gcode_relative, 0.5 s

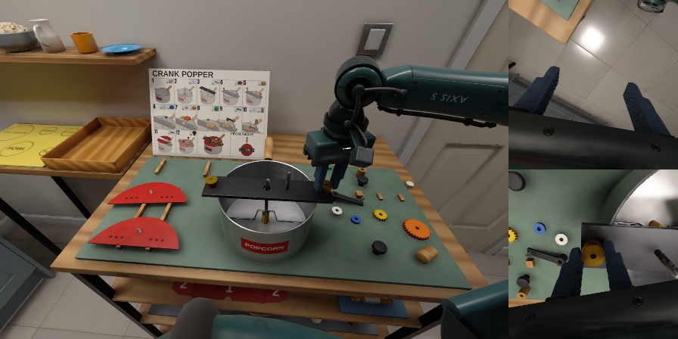R 387 -240 1001, -1 0 -100, 1 100 0, 26. L 364 360 1032, 0 -1 -100, -100 -8 0, 78. Base. Head -13 41. Camera 111 -19 1313, 74 -17 -65, -23 -97 0

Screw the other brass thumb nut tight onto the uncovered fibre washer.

T1 G91 G1 X-0.1 Y0.4 Z-0.2 A-0.3 B-0.5 C-58.1 S0.0
